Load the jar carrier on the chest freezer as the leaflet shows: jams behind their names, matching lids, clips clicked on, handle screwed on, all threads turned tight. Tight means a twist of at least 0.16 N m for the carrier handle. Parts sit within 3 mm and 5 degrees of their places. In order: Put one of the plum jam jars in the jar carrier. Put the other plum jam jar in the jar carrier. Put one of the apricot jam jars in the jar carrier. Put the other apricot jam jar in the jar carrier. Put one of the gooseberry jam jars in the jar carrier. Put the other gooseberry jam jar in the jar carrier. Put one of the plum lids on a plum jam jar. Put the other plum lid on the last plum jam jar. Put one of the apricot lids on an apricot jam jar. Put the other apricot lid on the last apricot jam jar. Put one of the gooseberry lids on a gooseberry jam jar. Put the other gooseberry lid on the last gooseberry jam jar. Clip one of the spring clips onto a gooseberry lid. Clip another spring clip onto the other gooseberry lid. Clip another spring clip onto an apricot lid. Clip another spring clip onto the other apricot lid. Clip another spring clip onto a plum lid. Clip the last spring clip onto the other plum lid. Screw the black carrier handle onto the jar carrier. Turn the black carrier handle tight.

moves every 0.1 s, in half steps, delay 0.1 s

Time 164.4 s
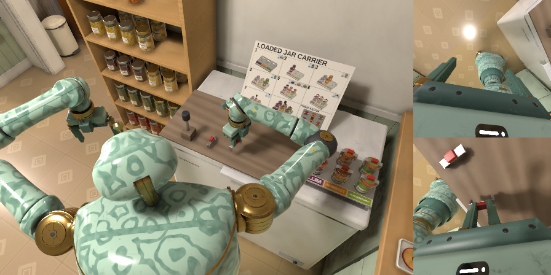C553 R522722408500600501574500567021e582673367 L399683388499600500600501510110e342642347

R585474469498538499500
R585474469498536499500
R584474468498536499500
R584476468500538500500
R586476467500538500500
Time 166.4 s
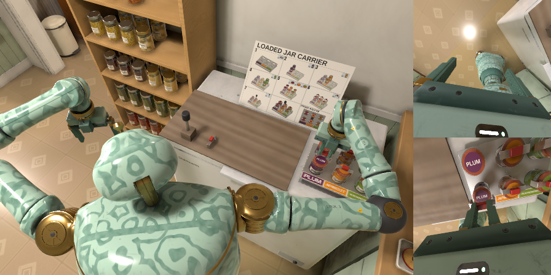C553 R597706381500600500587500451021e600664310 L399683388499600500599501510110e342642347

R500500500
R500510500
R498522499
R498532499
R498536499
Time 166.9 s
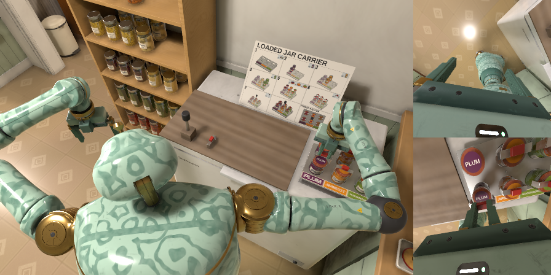C553 R596709381500600500587500451021e600664309 L399683388499600500600501510110e342642347

R500530500
R500520500
R498516499
R498516499
R500518497
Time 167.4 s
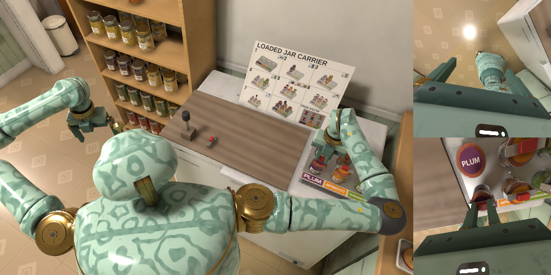C553 R596715382500600501587500451021e600665309 L399683388499600500600501510110e342642347

R500522497
R500514497
R500506497e500506500
R500498497e500508500
R500492497
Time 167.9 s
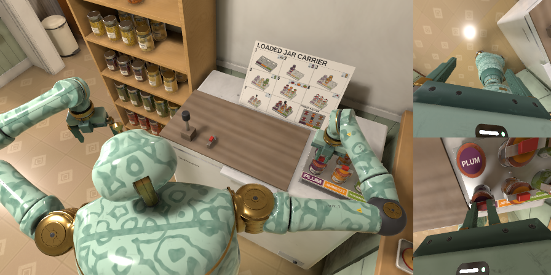C553 R596715382500600500587500451021e600666309 L399683388499600500599501510110e342642347

R498490499
hold
R498494499
hold
hold
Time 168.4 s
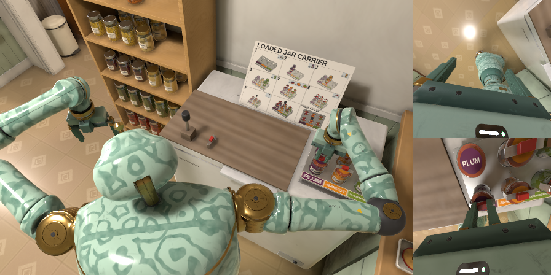C553 R597714382500600500587500451021e600666309 L399683388499600500599501510110e342642347

R498500499
R500504500
R500506500
R501504498500500500513
hold
hold
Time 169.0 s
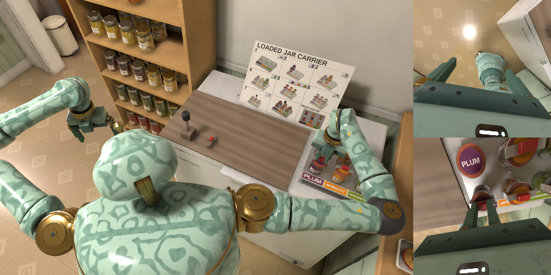C553 R597716382500600500587500451034e600666309 L399683388499600500600501510110e342642347

hold
hold
hold
R497478500
R493456502500498500504
R478436508500484500500
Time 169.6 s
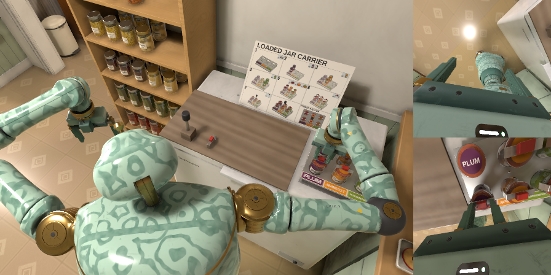C553 R596711382500600500588500452038e600665309 L399683388499600500599501510110e342642347

R460428517500470500500
R436440525498464499500
R415462531498462499500
R405486536499462502500
R401502538499462502500
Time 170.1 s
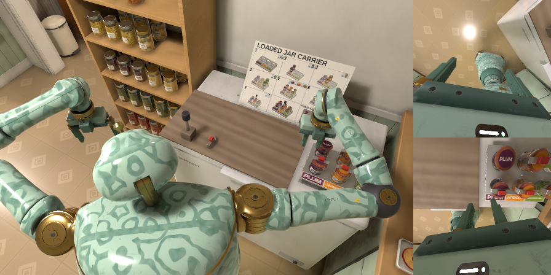C553 R577698389500600500598500482038e600664323 L399683388499600500599501510110e342642347

R401516538500462500500
R403524536502462501500
R404526535500462503500e481510577
R404528535500462503500e474508579
R404528538502462501500
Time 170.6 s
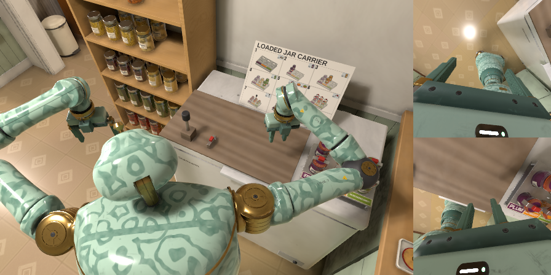C553 R551705399500600500598500518038e595667344 L399683388499600500600501510110e342641347

R403528536502464501500
R404530535500464500500
R405530536500462500500
R404530538502462501500
R404528538502462501500
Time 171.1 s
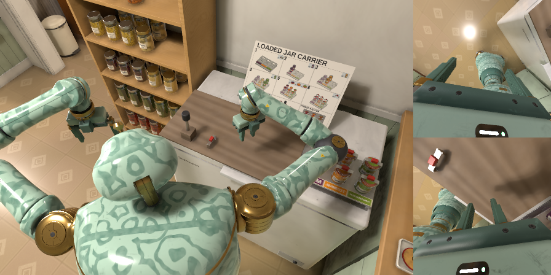C553 R524713409501600500586500551038e582671367 L399683388499600500600501510110e342641347

R405530536502462501500
R405530536502462501500
R412530534502464501500
R422528532502464501500
R443526523502462501500
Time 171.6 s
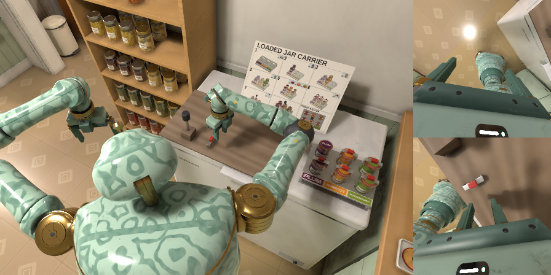C553 R502720417501600499566500575038e566674381 L399683388499600500600501510110e342641347

R462520515502464501500
R482510509502478501500
hold
R500500500
hold
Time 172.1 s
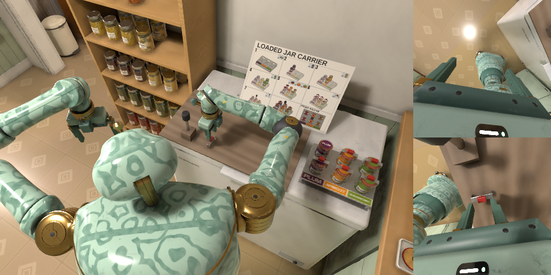C553 R495724420500600500549500587038e558675385 L399683388499600500600501510110e342642347

R500502500
R500516497
R500532497
R500534500
R500530500
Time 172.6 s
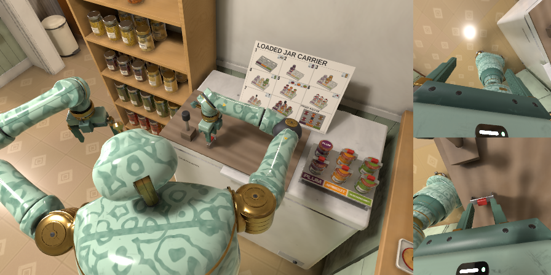C553 R495728420500600500549500587038e558677385 L399683388499600500600501510110e342642347

R500518497
R500508497
hold
R500500500
R500500500500500500472
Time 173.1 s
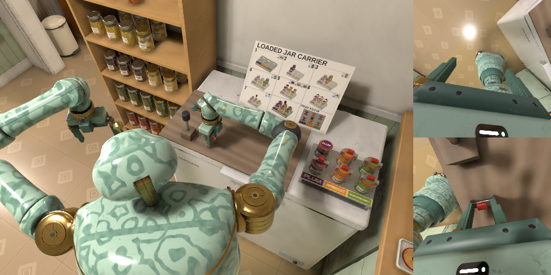C553 R495732420500600500549500587038e558680385 L399683388499600500600501510110e342642347

hold
hold
hold
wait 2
R511486496500514500500
R526472493500528500500
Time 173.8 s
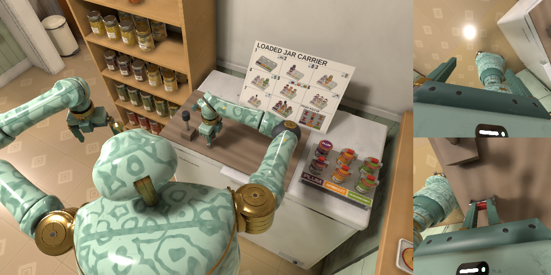C553 R495732420500600500550500587021e558680385 L399683388499600500600501510110e342642347

R553466489500534500500
R575470484500534500500
R591472481500534500500
R597472479500534500500
R599474480498534499500
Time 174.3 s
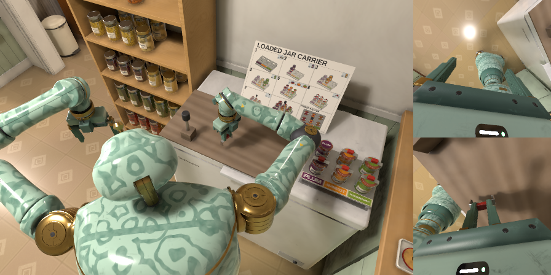C553 R516723416500600501577500564021e575676374 L399683388499600500600501510110e342642347

R599474480498534499500
R599474480498534499500
R599474480500534500500
R599474480500536500500
R599476480498534499500
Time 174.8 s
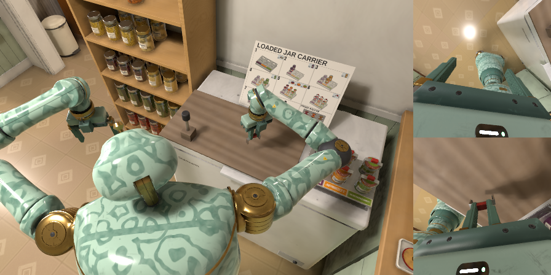C553 R543716411499600501593500536021e590671356 L399683388499600500600501510110e342642347

R599476480498534499500
R599476480498534499500
R599474480500534500500
R599474480501534498500
R598476482500534497500
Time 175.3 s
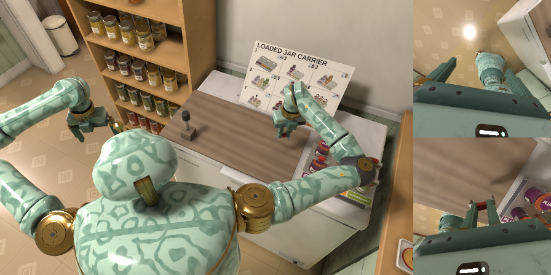C553 R567710407499600500600501507021e596668342 L399683388499600500600501510110e342642347

R598478482498534499500
R599478480498534499500
R599480480500534497500
R593486481501534498500
R585492485501534498500
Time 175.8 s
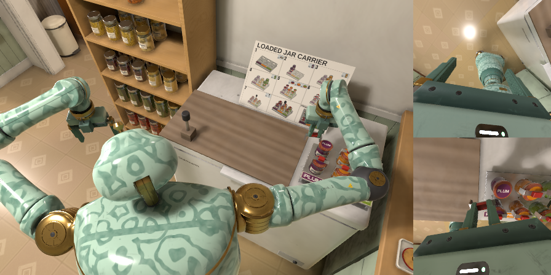C553 R597704401499600500596501472021e599665330 L399683388499600500600501510110e342642347

R563502490500534497500
R539510493498532499500
R518508497500520500500
hold
hold
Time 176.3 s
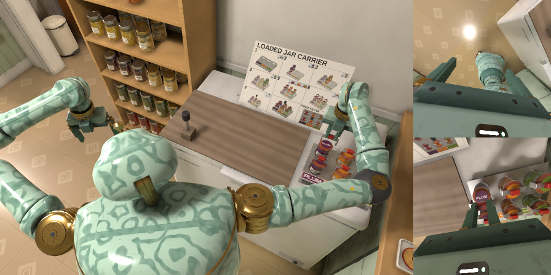C553 R607705399499600500587500451021e600665328 L399683388499600500600501510110e342642347

R498500499
R498502499
R498510499
R497522500
R497532500
R498536499
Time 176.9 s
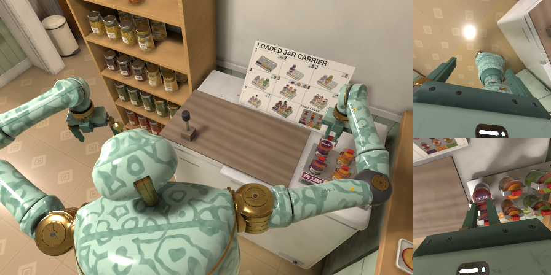C553 R606709399500600500588500452021e600665328 L399683388499600500600501510110e342642347

R501530498
R501522498
R500516500
R498516499
R498518499
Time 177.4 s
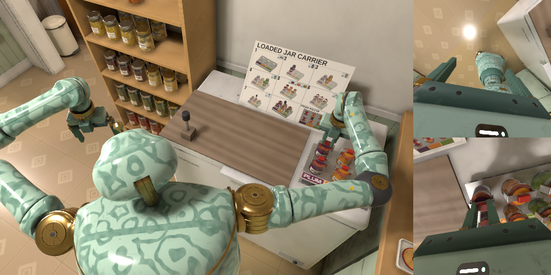C553 R606715400500600500588500452021e600665327 L399683388499600500600501510110e342641347

R498520499
R500514500
R500506500
R500496500
R498490499
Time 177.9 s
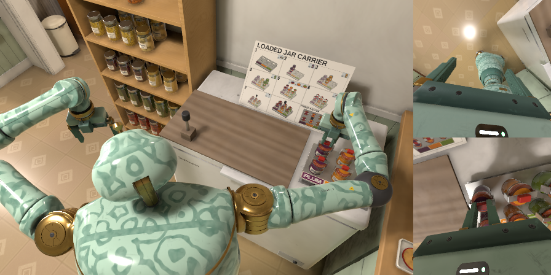C553 R606716400500600500588500452021e600665327 L399683388499600500600501510110e342642347

R498488499
hold
hold
hold
R501500498
